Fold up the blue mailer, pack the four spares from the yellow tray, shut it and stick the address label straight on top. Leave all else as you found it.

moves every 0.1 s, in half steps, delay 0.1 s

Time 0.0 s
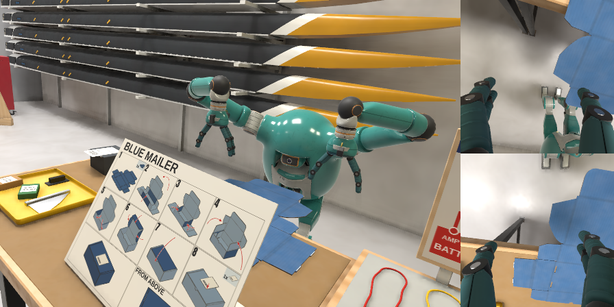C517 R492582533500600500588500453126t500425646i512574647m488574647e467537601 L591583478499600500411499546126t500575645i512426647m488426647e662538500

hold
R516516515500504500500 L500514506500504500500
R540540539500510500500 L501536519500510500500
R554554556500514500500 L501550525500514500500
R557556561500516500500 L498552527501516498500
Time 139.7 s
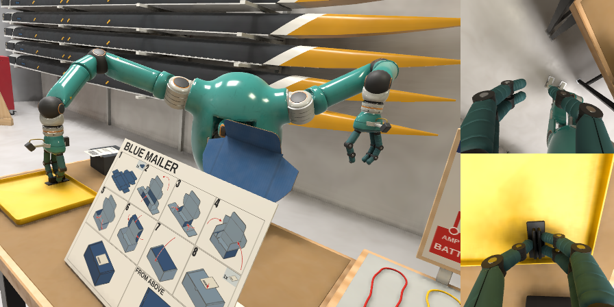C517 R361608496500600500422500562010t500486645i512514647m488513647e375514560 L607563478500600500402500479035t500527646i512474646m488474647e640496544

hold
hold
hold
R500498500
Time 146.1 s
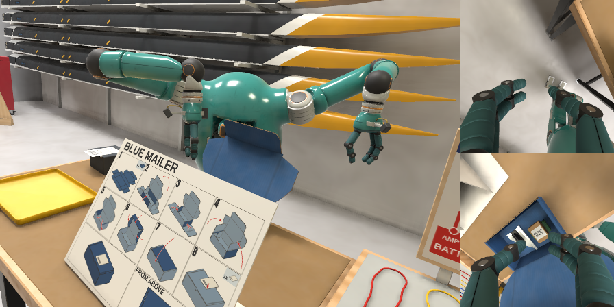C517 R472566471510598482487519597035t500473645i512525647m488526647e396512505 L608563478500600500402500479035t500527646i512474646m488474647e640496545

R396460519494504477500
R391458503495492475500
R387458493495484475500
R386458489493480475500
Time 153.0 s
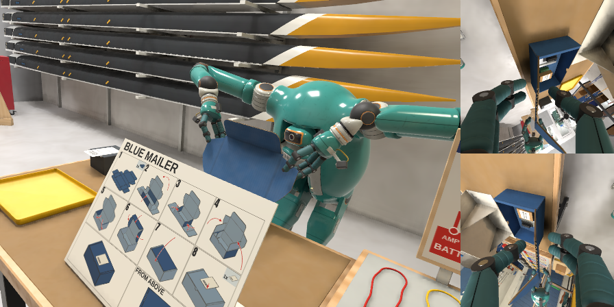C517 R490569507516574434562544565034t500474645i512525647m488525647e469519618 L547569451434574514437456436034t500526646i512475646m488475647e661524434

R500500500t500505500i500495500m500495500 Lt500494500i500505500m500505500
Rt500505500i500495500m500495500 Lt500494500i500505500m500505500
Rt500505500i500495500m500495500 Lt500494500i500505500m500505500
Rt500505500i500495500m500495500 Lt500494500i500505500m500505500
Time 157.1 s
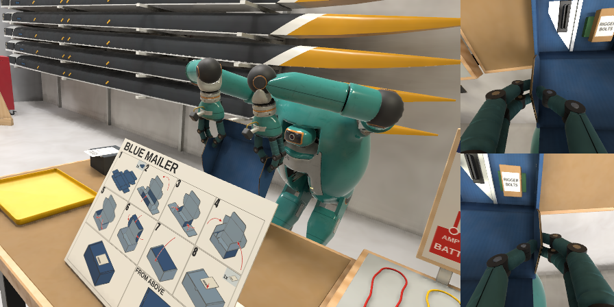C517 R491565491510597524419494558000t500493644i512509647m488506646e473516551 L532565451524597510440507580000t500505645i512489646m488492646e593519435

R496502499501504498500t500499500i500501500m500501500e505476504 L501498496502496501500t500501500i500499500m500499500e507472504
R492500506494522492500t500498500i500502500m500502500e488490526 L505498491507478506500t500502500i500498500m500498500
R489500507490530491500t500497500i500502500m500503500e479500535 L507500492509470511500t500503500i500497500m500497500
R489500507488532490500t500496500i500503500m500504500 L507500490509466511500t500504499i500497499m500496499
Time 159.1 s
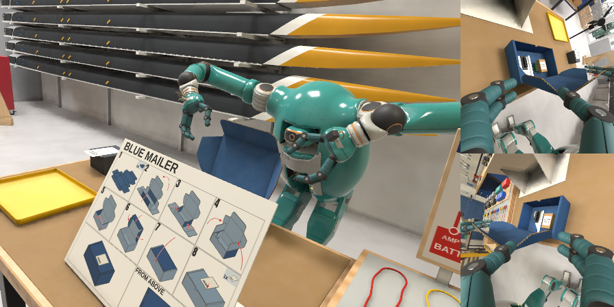C517 R479559507527558423429566524066t500458645i512541647m488541647e471517624 L548558440423558525474434571066t500542645i512459646m488458646e665518437

R546488499456480522500 L497488545477522543500
R542488498461482519500 L496490543478518537500
R538490499466484517500e503516511 L496490541479516533500e511512503
R523494499478490512500 L496494526487510523500e508514500
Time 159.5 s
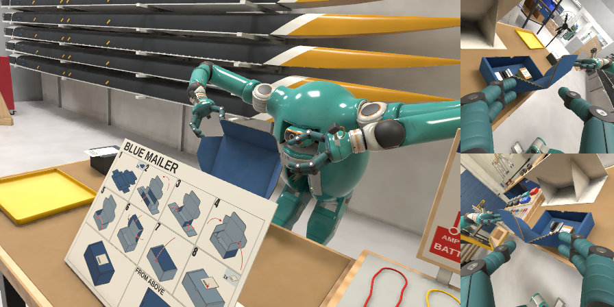C517 R489555507532535412417554491067t500457645i512542647m488542647e475517630 L547555450411536530506445583067t500543645i512459646m488458646e671516442

Le502510499
R502500499496498501500
L500498500500502500500
hold
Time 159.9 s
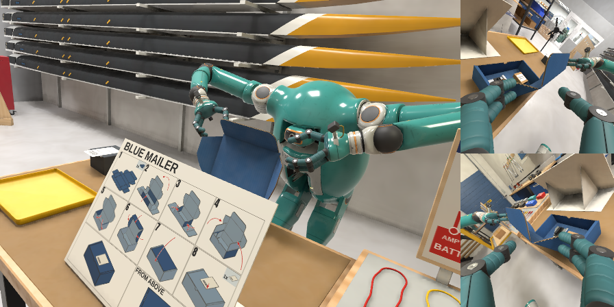C517 R491555506533532411415552487067t500457645i512542647m488542647e475519631 L547555452410531531511448585067t500543645i512459646m488458646e672517442

L500500500
hold
R501502498502500499500t500499500 L498500499t500501500i500499500
R501502482506500493500 L480502498506500493500
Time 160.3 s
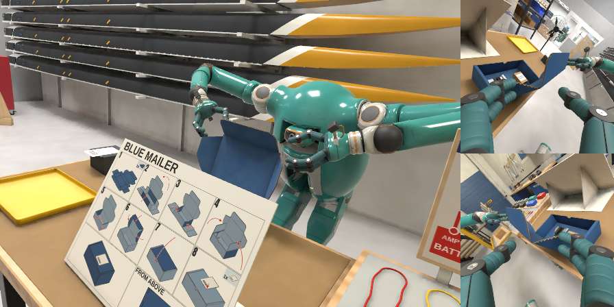C517 R491555506534532411416552487067t500457645i512542647m488542647e475519631 L547555452410532531511448585067t500543645i512459646m488458646e672517442

R504502459512500487500 L458502494514502488500
R509506450515500486500 L449508497514502488500
R514510454509502492500 L454512507509500492500
R520514460504502495500i500501500 L458520521506500493500i500497501
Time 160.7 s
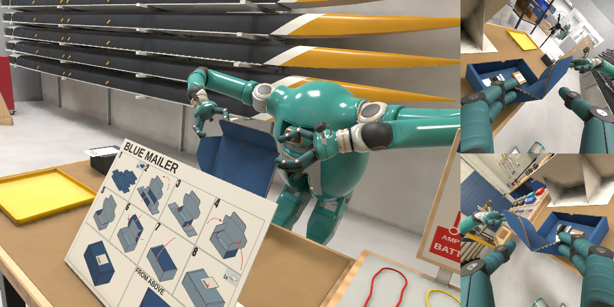C517 R492555498536536414420559491067t500456645i512540646m488542646e470523623 L539555451413535535509441581066t500544645i512462646m488459646e665524436

R525522459i500504500 L457526525i500493501m500498501
R511524455510500488500i500508501 L457528510513498491500i500487502
R489522455520502477500i500513501 L457524485524496482500i500481502
R470522455526506468500i500518502 L455522468533494474500i500477502e446508479
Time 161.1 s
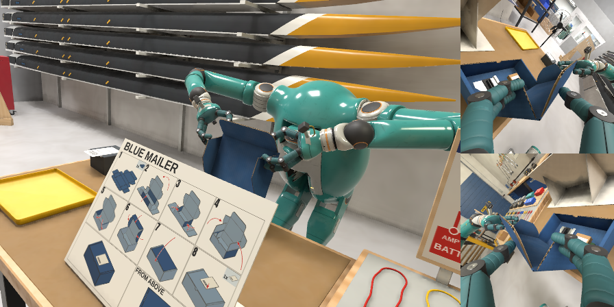C517 R494557489536536414422563494062t500456645i512529645m488543646e466525614 L530558454414537536505437577067t500544645i512464646m488456647e656527431

R461520457529508465500i500518501 L456510460535492475500i500495500m500502500e441504482
R459510456527510464500i500504500 L458512458535490473500t500497500i500501500m500501500
R459516456527510464500t500500501i500498500 L459518456535488473500t500493500i500507500m500505500
R461522457529510467500t500502500i500499500 L458526458535488473500m500504500
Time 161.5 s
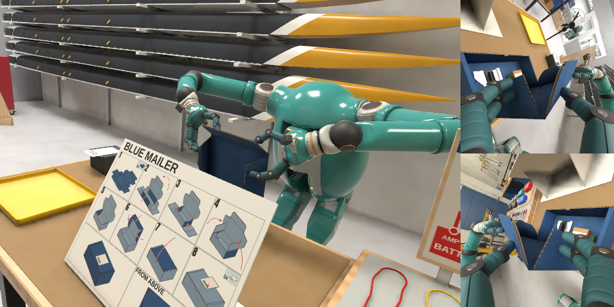C517 R484561479542544421444581515071t500456645i512546647m488544646e462528599 L520561444420544541484419557072t500545645i512455647m488456647e640529427

R463530457531512467500t500507500i500496500m500495500e496504438 L460532459533488472500i500505500m500505500
R464534460530514469500e498502437 L464536460532488470500t500493500i500503500
R465538462530512469500 L467542463532486470500t500493500i500503500m500505500
R466542467530512469500t500506500i500496500m500493500 L471546466532488470500t500493500i500503500
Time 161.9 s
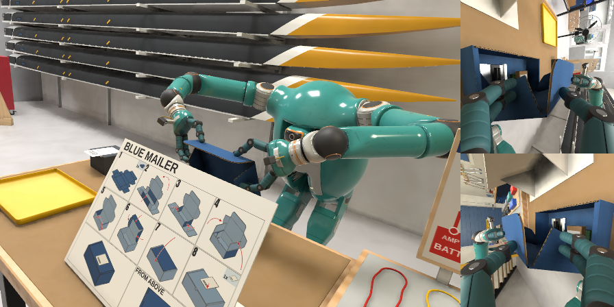C517 R476568471547551428466586538066t500460645i512543647m488542646e462529586 L511568436427551546462414534067t500543646i512460647m488458646e627532426

R469546470530510469500 L474548469530490469500t500492500m500505500
R472548475531508472500 L478550470530492469500m500504500
R473550477531504472500t500504500i500499500 L480552471530494469500t500494499m500502500
R480540483524502476500t500503500i500501500m500497500 L488542478524498476500t500496499i500499500m500501500
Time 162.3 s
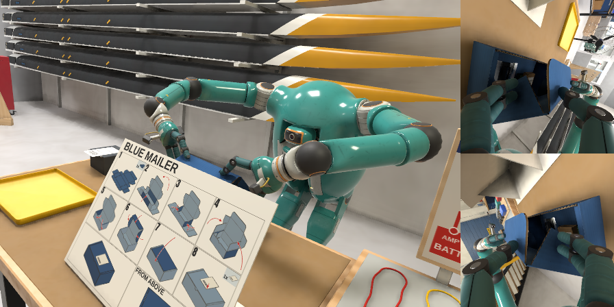C517 R470578466555555438487579559061t500462646i512540647m488540646e463535571 L506578430437555554441420512064t500542646i512462647m488460646e611537427

R490520493512502489500t500501500 L495522490t500497500i500498500
L501504498502498499500t500498500m500501500
R502498501i500501500m500498500 Lt500499500i500498500m500501500
Ri500501500
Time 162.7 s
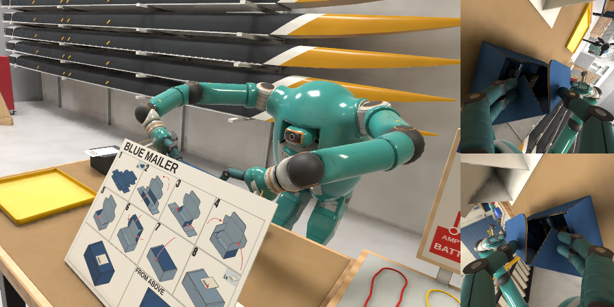C517 R468581465557556440491577563062t500461646i512541647m488540647e464536567 L506580428439556557437423508065t500542646i512460647m488459646e607538428

Rt500500499 Lm500501500
Ri500501500 Li500499500
Lt500499500m500501500
Rt500501500
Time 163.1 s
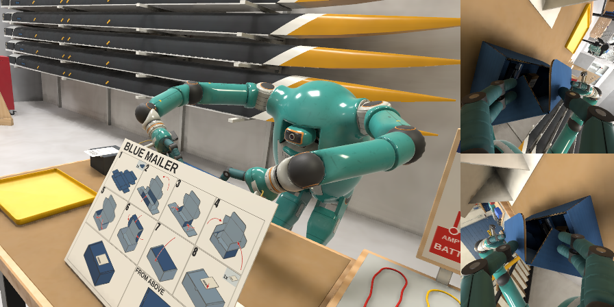C517 R468581465557556440491577563063t500461645i512542647m488540647e464536567 L506580428439556557437423508066t500542646i512459647m488458646e608538428

Ri500501500
R500500500m500498500 Lm500501500
R486492511500500500500t500500501 Li500499500
R465482525501498502500t500499500m500499500
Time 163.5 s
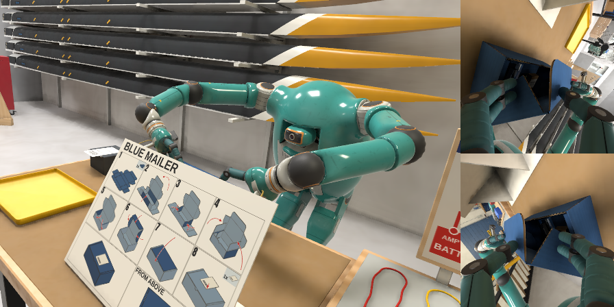C517 R467580466557556440491577564063t500461645i512542647m488540647e464536568 L506580428439555557437423508067t500543646i512459647m488458646e608538428

R458476527492482519500t500491500i500505500m500507500
R467476519478462537500t500490500i500506500m500508500
R481482507472456544500
R489488501474460538500
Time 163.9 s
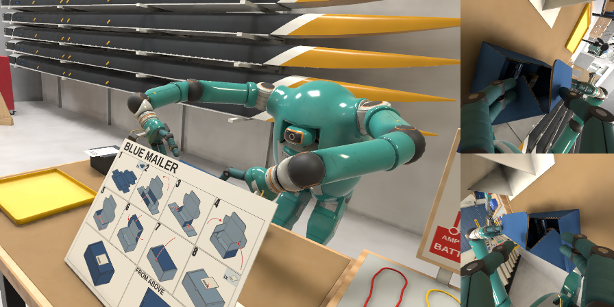C517 R460575470556562445461578548078t500452646i512547647m488546647e464534566 L506580428439555557437423508068t500543646i512459647m488458646e608538428

R494490498474462536500t500499500
R497488497474460538500e504484487
R497488497473458542500
R497488495470454545500
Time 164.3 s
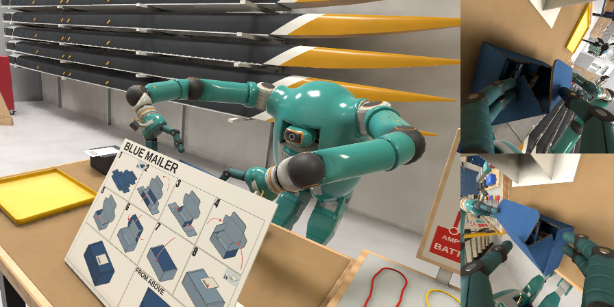C517 R459573470553568450429568517079t500451646i512548647m488547647e465531564 L506580428439556557437423508068t500543646i512459647m488458646e608539428

R500488494467452546500
R500488494467450546500
R500488494470452545500
R502488492471456541500
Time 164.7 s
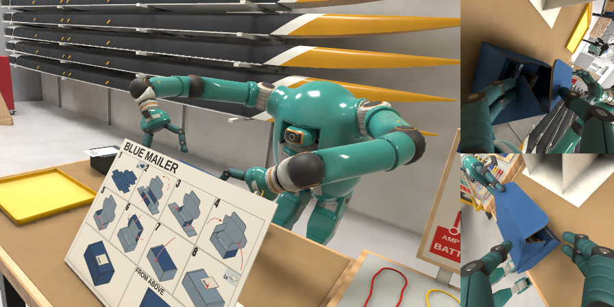C517 R459571469547574452412543479079t500451646i512548647m488547647e465530563 L506580428439556557437423508068t500543646i512459647m488458646e608538428

R504490493474460538500
R504492493477464535500
R515492484471458539500
R530492471467450546500e501492502
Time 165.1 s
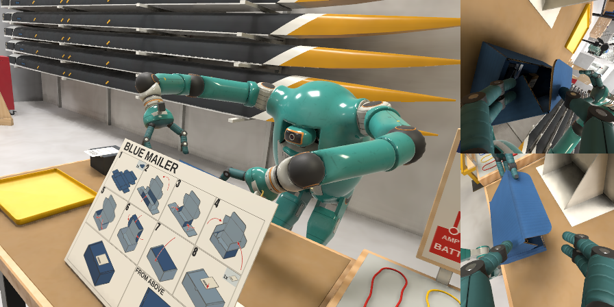C517 R460569467540577450416510447079t500451646i512548647m488547647e465528564 L506580428439555557437423508068t500543646i512459647m488458646e608539428

R554498454474462536500e507492485
R575504439488482517500
R577514440497496503500
R564512446 Lt500497500
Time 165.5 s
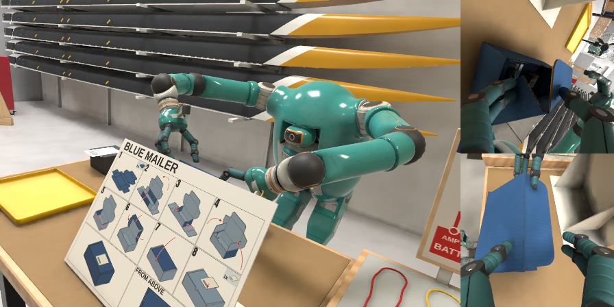C517 R474570454534578448431484430079t500451646i512548647m488547647e468528558 L506580428439555557437423508068t500543646i512459647m488458646e608539428

R553514455 L520492483496500499500t500492499i500504499m500505500
R548514460 L549478461492502498500e531474493
R533512472 L563478479485504502500i500503500
R514504488 L560492524476506511500t500494500i500504500m500505500
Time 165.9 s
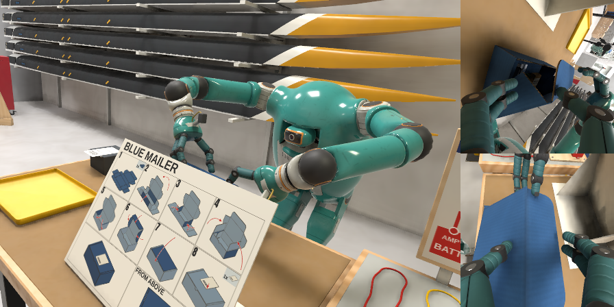C517 R483572446535578448430484430079t500451646i512548647m488547647e471529551 L512578423440558555437424512060t500538645i512462646m488462646e611536427

L554504556470508516500t500494500i500504500m500505500
L537504549478508512500t500494500i500504500
R498502499t500502500 L516502524490506505500t500494500i500504500m500504500
Lt500494500i500504500m500504500
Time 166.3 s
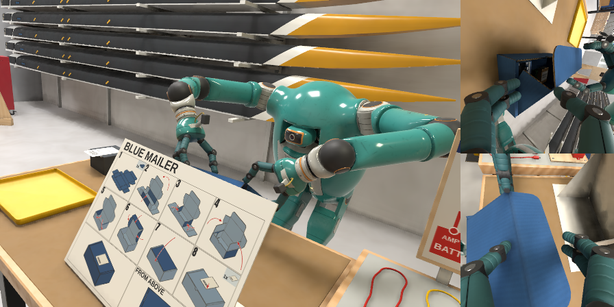C517 R484572445535578447430484430081t500449646i512548647m488547647e471529550 L522577432437561547445422528051t500534645i512465646m488466646e629531426

Rt500503500 Lt500494500i500504500m500504500
Lt500495499i500504500m500504500
L503500503498500501500t500494499i500504500m500504500
R500500500t500502500 L524504532483504509500i500504500m500504500
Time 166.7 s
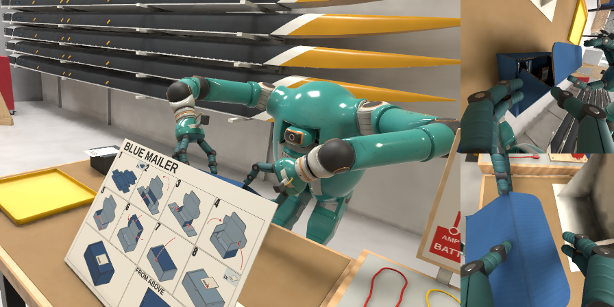C517 R484573445535578447430484430080t500451645i512548647m488547647e471529550 L522578432437561548445421529042t500530645i512470646m488470646e629531426

Rt500502500 L550510569468508517500t500501500i500501500m500500501
L563510588460512523500t500503501m500499500
L565508591457512525500
L541516586465510519500
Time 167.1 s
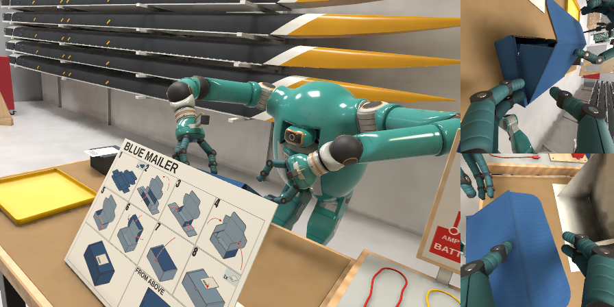C517 R484572445535578447430484430079t500451645i512548647m488547647e471529550 L533580446431563536458425551040t500529645i512472646m488472647e643527428

L502526578482506511500e492484500
R498502499 L473534569492504506500e450488487
L460538563e434500484
Rt500501500 L456540562498502499500e434540482
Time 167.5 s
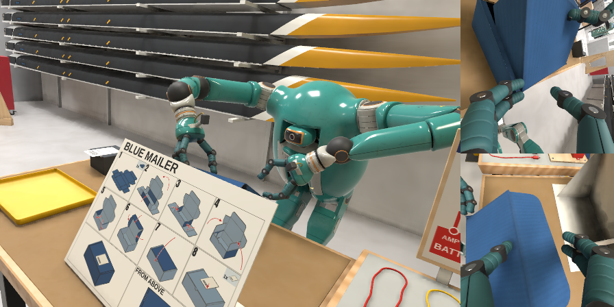C517 R484573445535578447430484430079t500452645i512548647m488547647e471529550 L532586462427561530467429562041t500530645i512472646m488471646e645522429

L450540560i500498501e434568484
Rt500499500 L445540550i500496502
L444542540i500489504
L447540522i500482506
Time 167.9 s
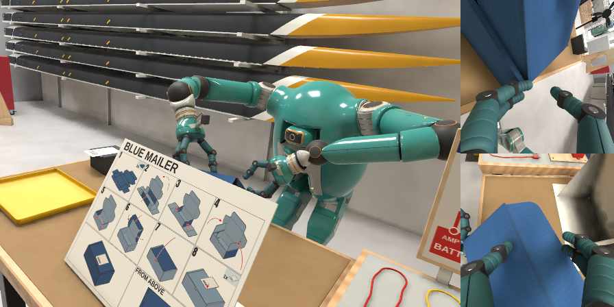C517 R484572445535578447430484430078t500452645i512548647m488547647e471529550 L521592475427561531468430564032t500530645i512489640m488473646e628535426

Rt500499500 L452538506i500474508
L468534497i500467510m500495502
L485530495501498496500i500461510m500492502
L495530494i500456510m500490503
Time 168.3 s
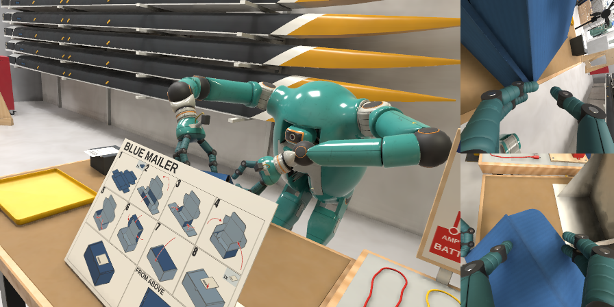C517 R484572446535578447430484430079t500451645i512548647m488547647e471529550 L515593477426560530468429563027t500530646i512494638m488477645e622538426

Li500452510m500489503
Rt500499500 Li500447509m500488503
Li500443508m500487503
Li500441505m500487502
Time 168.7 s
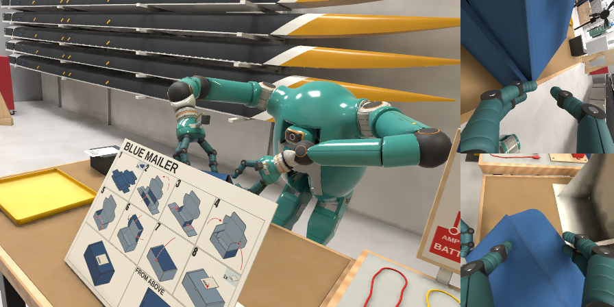C517 R485572446535578447430484430079t500451645i512548647m488547647e471529550 L515592477426560531469429563029t500530646i512492640m488475646e622538426

R493504496 Li500441504m500487502
Li500439502m500487502
Li500440502
hold
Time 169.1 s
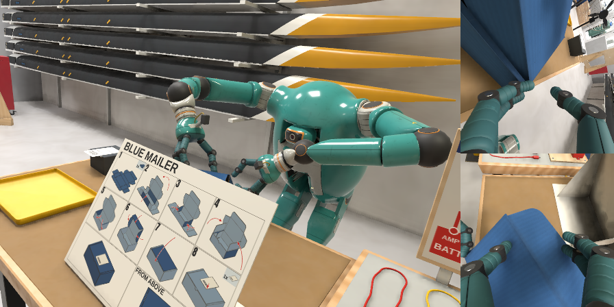C517 R484572446535578447430484430080t500450645i512548647m488547647e471529550 L514591478426560531470429564033t500530646i512487641m488472647e622538426

Lm500489501
R495502496 L498536487
Rt500501501 L500520487
L503502490e500484500
L505488489i500445501m500494501
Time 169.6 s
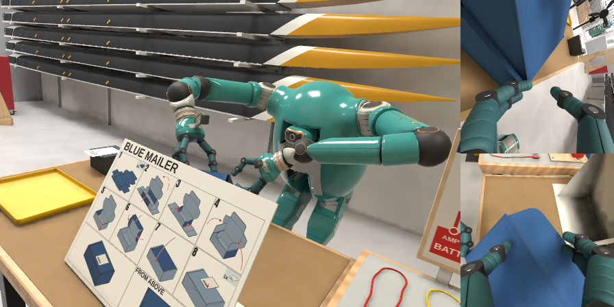C517 R484572446535578447430484430080t500450646i512548647m488547647e471529550 L514590478426560531469429564040t500530646i512480643m488465647e621536426

Rt500501500 L511480491i500452498m500503500
L518470495i500489499m500508499
L536464492i500526502m500509499
L557470486i500532503
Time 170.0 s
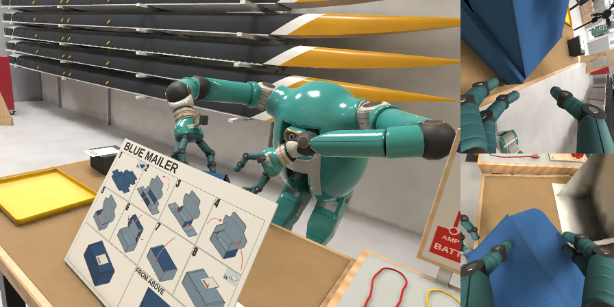C517 R483573445535578447430484430080t500451646i512548647m488547647e471529550 L517585477427562530467430563064t500530646i512432644m488465648e624532426

L571476480500498500500i500529501
L578478478i500517500
Rt500501499 L568482483
L536490492
